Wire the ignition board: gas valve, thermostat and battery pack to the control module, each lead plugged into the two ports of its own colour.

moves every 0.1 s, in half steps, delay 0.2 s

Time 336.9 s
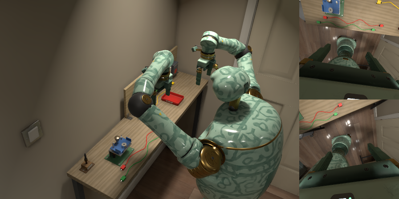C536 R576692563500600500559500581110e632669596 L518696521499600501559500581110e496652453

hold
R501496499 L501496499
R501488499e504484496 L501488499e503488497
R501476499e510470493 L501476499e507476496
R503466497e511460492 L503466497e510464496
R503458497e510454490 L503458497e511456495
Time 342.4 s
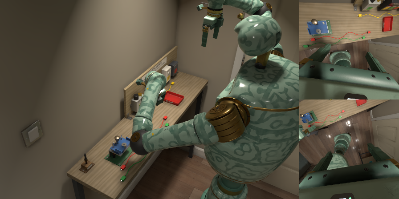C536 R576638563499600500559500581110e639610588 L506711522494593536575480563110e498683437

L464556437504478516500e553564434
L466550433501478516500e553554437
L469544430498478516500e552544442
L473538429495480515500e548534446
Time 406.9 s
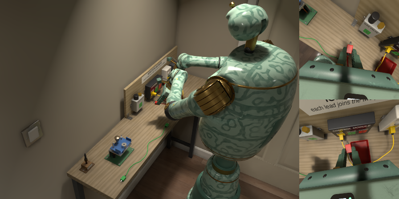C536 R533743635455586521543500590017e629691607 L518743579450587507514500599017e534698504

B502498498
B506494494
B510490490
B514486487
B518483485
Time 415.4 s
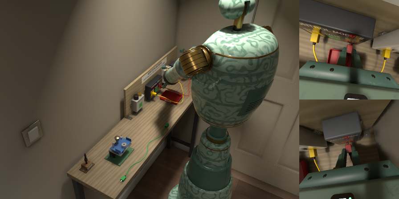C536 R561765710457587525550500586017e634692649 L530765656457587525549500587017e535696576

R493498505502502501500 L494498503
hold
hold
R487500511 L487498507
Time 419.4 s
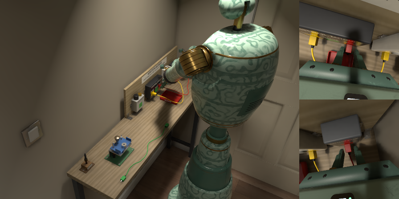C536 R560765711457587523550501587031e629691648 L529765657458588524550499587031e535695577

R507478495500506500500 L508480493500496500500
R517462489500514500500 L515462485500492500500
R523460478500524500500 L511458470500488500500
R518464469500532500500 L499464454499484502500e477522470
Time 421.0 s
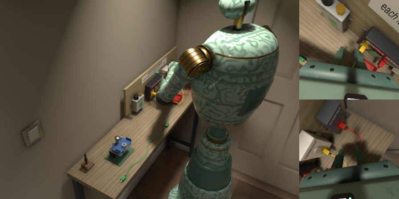C536 R567755687490587548598500520036e642704638 L517756619451587504507500600036e525712548

R505498460501538498500 L471500438499480502500e518520453
R506498458501538498500 L470500440499478502500e535524455
R506500458502536501500 L471498438499478502500e541522456
R504500457502536501500 L473498439499480502500e544520458
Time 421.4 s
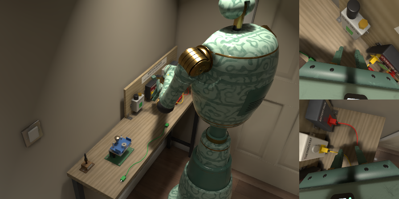C536 R568755678504587549600500491037e636709629 L510756606451587496492500600037e526715538

R504498457501538498500 L473500439499480502500e544516462
R504500457501538498500 L473502439499480502503e535512464
R505502460503536499500 L474502441499480502500e519506467
R506504463503538499503 L474504446499480502500e515504472
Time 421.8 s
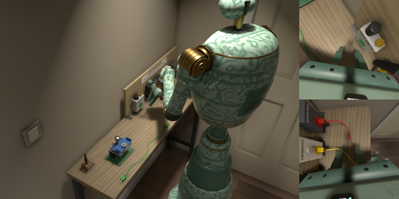C536 R569755668518587546593500464037e629713619 L504756592452587489476500597038e535720528

R508508468500538500500 L477510452499480502500e516502479
R507512474500536500500 L480514460500480500500e517502484
R506518488500530500500 L486518475500484500500e515502497
R506520497500524500500 L493520487499488502500e512502504
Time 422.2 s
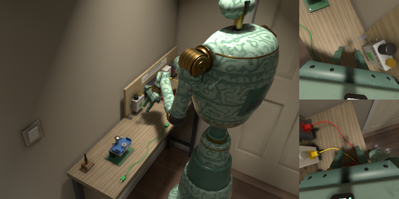C536 R571757661531587539579500439040e621713610 L499758581454587481462499592040e539721521

R504512500 L497512496499492502500
L500504500
R500500500500500500500
hold
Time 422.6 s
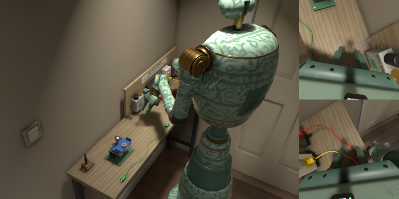C536 R572760659536587534570499428040e617712608 L497761578455587477454500589040e541721521

hold
hold
Re508500515
Re513498527
Re512496529
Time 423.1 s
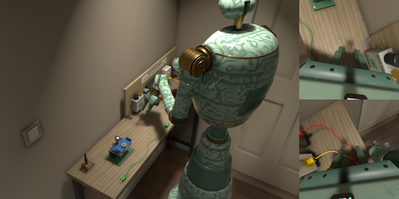C536 R571760660536587534570499428040e617712608 L497761579455587477454500589040e541721521

hold
hold
hold
hold
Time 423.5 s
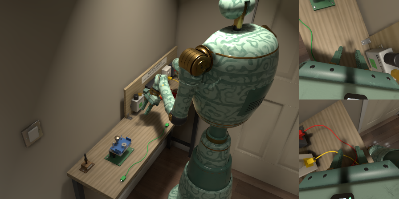C536 R571760660536587535570499428040e619711613 L497761579455587477454500589040e541721521

B498503503
B494507508
B489512513
B485516518
R500498496 B481520522
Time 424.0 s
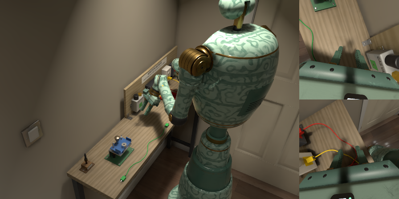C536 R570760658536587534570499429040e618711612 L497761576455586477453500588040e541721519

B478523526
B475527529
B473529532
B471531535
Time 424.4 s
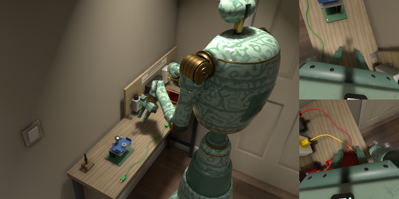C536 R561760644533587537575499434040e612711601 L493761558457587474448500585040e541721503

B469532537
B468533537
B469533536
B470532536
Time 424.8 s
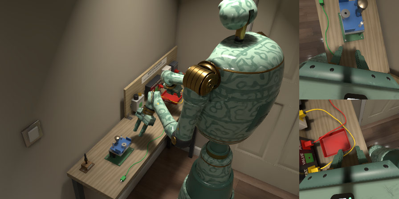C536 R547760621529587540581499442040e603711583 L489761528460587470439500579040e543721479

B470531535
B472529533
B475527530
B478524526
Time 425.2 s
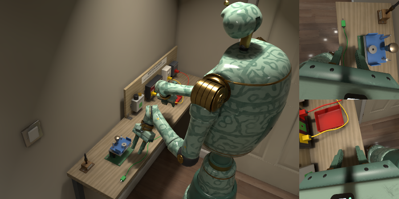C536 R536760594525587543587499451040e596711564 L489761496464587466431500572040e548721453

B481520522
B485516518
B489512513
B493508508
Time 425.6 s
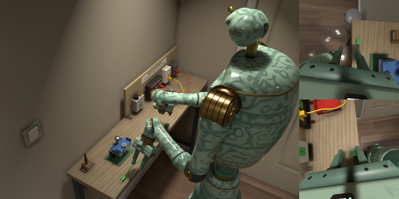C536 R530760574521587545591499458040e592711549 L491761472467587463425499566040e553721435

hold
hold
hold
L483506514
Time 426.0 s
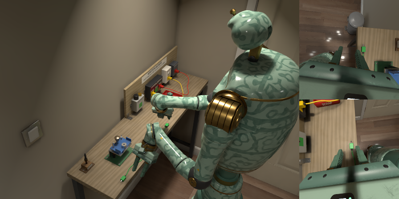C536 R529760567520587546592500461040e591711543 L492761464468587462423499564040e555721428

L464514525
L447522539
L437526547e432482541
L444520539500500500500e437480534
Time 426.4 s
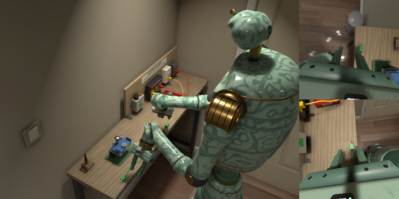C536 R529760568520587546592500461040e591711544 L488762467468586462423500564040e551721431

L457512523e454484523
L478506508
L493502501
hold
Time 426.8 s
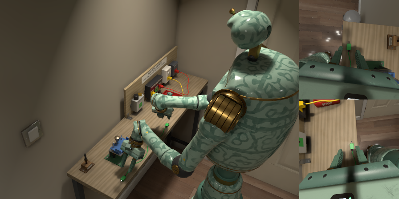C536 R529760568520587546592499461040e591711544 L476767475468586461423500564040e539717439

hold
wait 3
L502498499
hold
hold
